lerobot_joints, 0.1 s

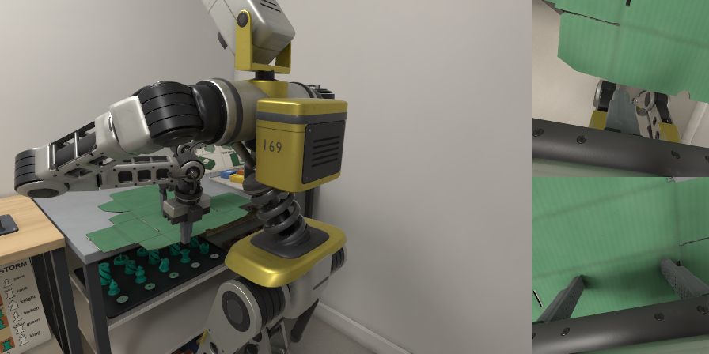R joints 87 14 -114 91 -102 64 82, 441 -22 816, 14 0 -99, 0 -100 0, 110. L joints 62 34 -107 141 -139 93 110, 224 97 818, 18 0 -98, 0 -100 0, 0. Torso joints 411. Base. Camera -428 494 1217, 65 -71 -29, -73 -68 3
{"right_j1.pos": 87.1, "right_j2.pos": 13.6, "right_j3.pos": -113.7, "right_j4.pos": 91.0, "right_j5.pos": -102.1, "right_j6.pos": 64.4, "right_j7.pos": 82.4, "right_grip.pos": 100, "left_j1.pos": 62.4, "left_j2.pos": 33.9, "left_j3.pos": -106.5, "left_j4.pos": 140.9, "left_j5.pos": -138.6, "left_j6.pos": 92.6, "left_j7.pos": 110.4, "left_grip.pos": 0, "t1.pos": 411.0, "forward.pos": 0.0, "left.pos": 0.0, "turn_left.pos": 0.0}

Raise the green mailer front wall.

{"right_j1.pos": 86.6, "right_j2.pos": 13.5, "right_j3.pos": -114.3, "right_j4.pos": 90.6, "right_j5.pos": -102.6, "right_j6.pos": 64.0, "right_j7.pos": 82.6, "right_grip.pos": 100, "left_j1.pos": 60.3, "left_j2.pos": 33.6, "left_j3.pos": -109.9, "left_j4.pos": 137.4, "left_j5.pos": -145.7, "left_j6.pos": 90.3, "left_j7.pos": 110.1, "left_grip.pos": 0, "t1.pos": 410.5, "forward.pos": 0.0, "left.pos": 0.1, "turn_left.pos": 0.0}
